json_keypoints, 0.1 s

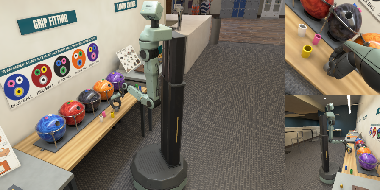R 325 -320 39, 0 0 -100, 85 -53 0, 30, tips 19 30 148, 31 79 150, 8 80 150, -13 49 76. Base. Camera 552 1426 1100, -24 -85 -48, -96 29 -4
{"arm": {"points": [325.9, -320.4, 158.9, 304.2, -306.9, 39.0, 346.7, -333.8, 38.8], "thumb": [19.2, 29.9, 148.4], "index": [30.8, 78.7, 149.8], "middle": [7.8, 80.1, 149.6], "ring": [-13.3, 48.7, 75.8]}, "base": [0.0, 0.0, 0.000]}

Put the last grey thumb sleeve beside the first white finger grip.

{"arm": {"points": [329.1, -318.4, 165.8, 313.7, -308.9, 45.9, 343.7, -327.9, 45.8], "thumb": [20.5, 42.3, 145.9], "index": [29.8, 71.6, 147.8], "middle": [7.7, 74.5, 147.7], "ring": [-13.3, 48.7, 73.6]}}
